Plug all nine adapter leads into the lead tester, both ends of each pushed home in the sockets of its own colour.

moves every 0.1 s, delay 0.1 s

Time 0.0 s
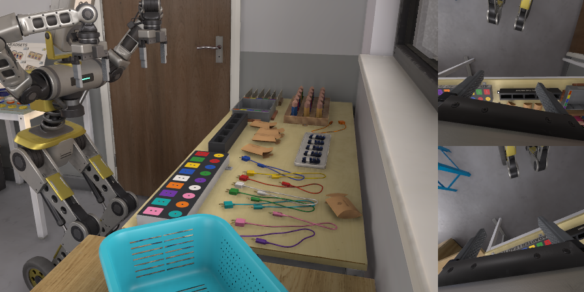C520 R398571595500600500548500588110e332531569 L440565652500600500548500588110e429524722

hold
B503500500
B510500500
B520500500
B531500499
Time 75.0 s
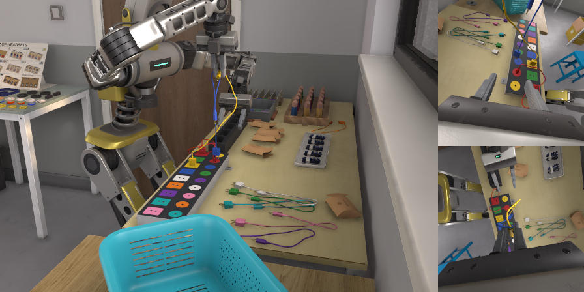C520 R501559567507597525596500473011e441532516 L509609597479562424404500526060e529572711

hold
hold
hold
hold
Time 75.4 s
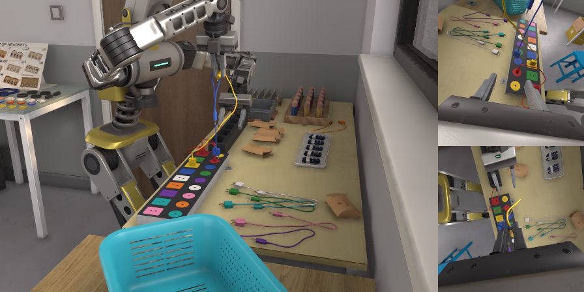C520 R501559567507597525596500473011e441532516 L509609597479562424404500526060e529572711

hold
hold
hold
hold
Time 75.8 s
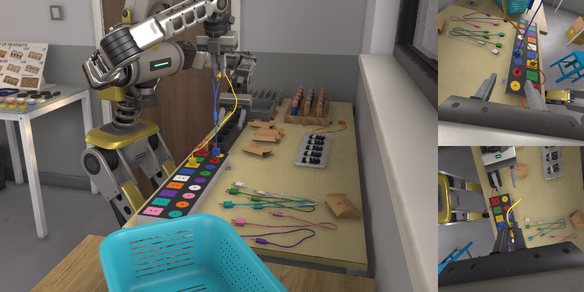C520 R501559567507597525596500473011e441532516 L509609597479562424404500526060e529572711

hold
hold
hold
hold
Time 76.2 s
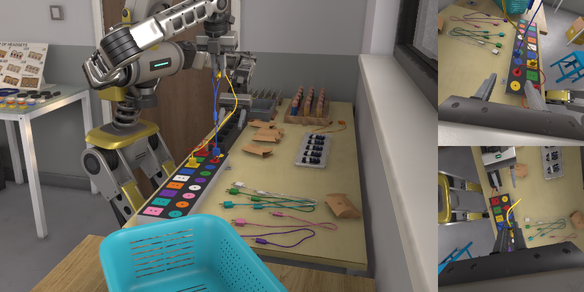C520 R501559567507597525596500473011e441532516 L509609597479562424404500526060e529572711

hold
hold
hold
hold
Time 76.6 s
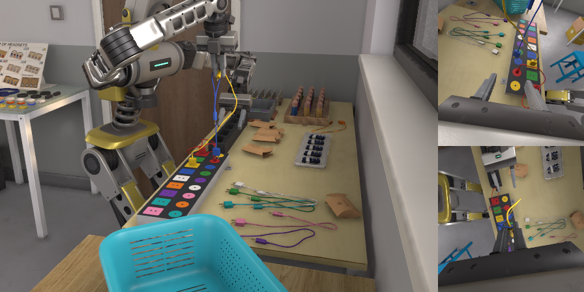C520 R501559567507597525596500473011e441532516 L509609597479562424404500526060e529572711

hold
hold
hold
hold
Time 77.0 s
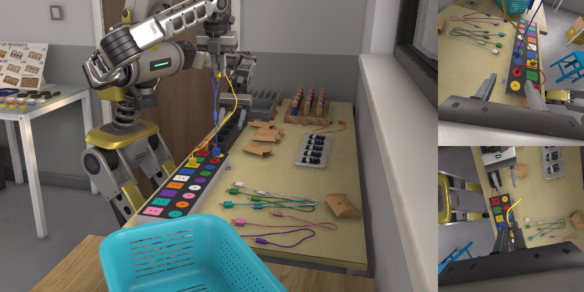C520 R501559567507597525596500473011e441532516 L509609597479562424404500526060e529572711

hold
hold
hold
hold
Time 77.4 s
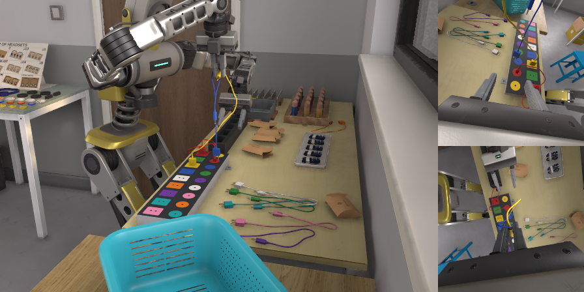C520 R501559567507597525596500473011e441532516 L509609597479562424404500526060e529572711

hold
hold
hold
R507503500499500500500 L502497509501500499500
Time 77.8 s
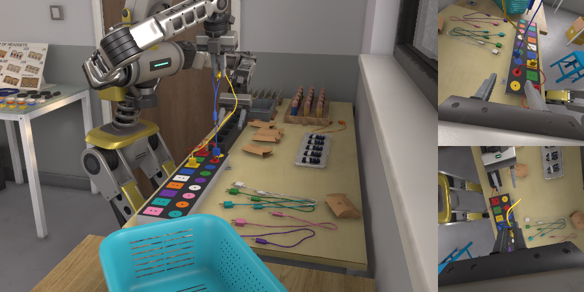C520 R501559567507597525596500473011e441532516 L509609597479562424404500526060e529572711

R515506500498500501500 L505493519502500499500
R523510501497500501500 L509489531503500499500
R528514500495500501500 L512487539504500499500
R530519500494499501500 L513486544505500499500
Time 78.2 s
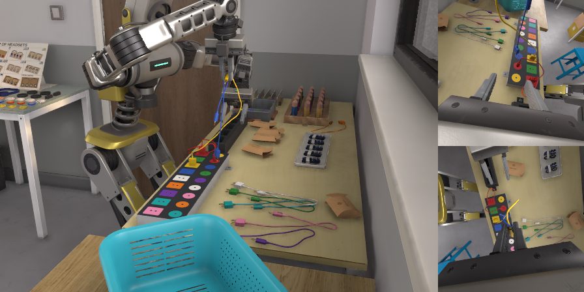C520 R508562567506598521596500474011e446532518 L512605607480565426403501526060e525569718

R527524500494497501500 L514484546505500499500
R519530499494495501500 L514484547505500499500
R512534498493494501500 L514485546506500499500
R511536498493493501500 L512486541505500499500
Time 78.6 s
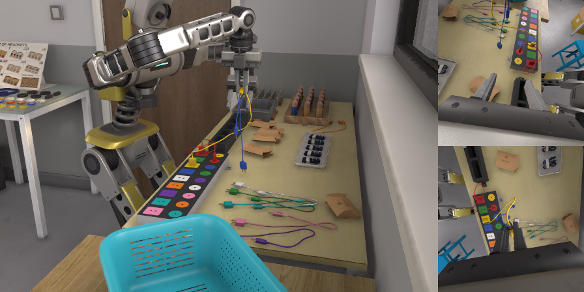C520 R518574567503599513598500479011e455534524 L518599627482570431403500526060e511560733

R513535498493492501500 L510489533504501499500
R515534498493491501500 L508493523
R517533498493490500500 L505495515502500500500
R519532498493490500500e514508513
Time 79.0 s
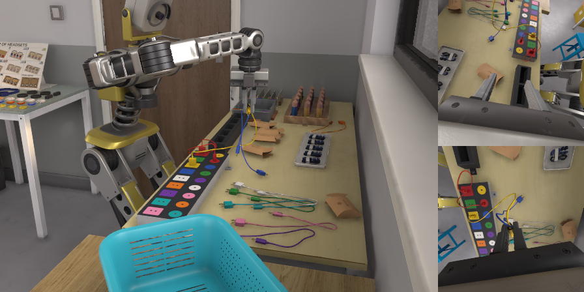C520 R524589566500600502600500491011e461540528 L522595640482574435404500526060e500556740

R519532499493490500500
R519532502493489499500 L500501500
R518532504492489499500
R518531506491490499500
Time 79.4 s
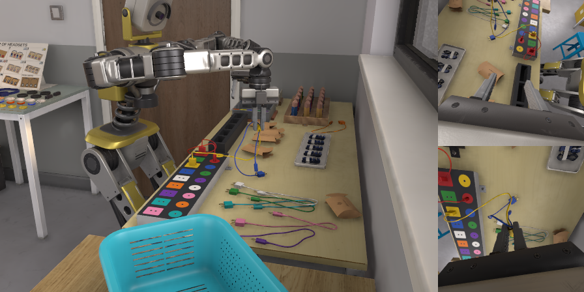C520 R532603566501600492600500507011e468545534 L522594641483574435403500526060e499555740

R518531509490490498500
R518530511490490498500
R518529512490490497500
R517530513490490497500
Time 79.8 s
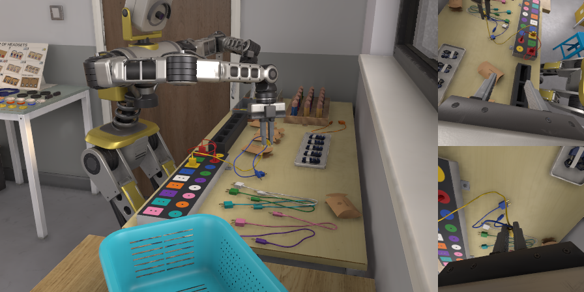C520 R540616570505597478598500522011e475550544 L522594641483574435403500526060e499555740

R517531513491490497500
R515532512492490497500
R511533510492491497500
R507530508494493497500
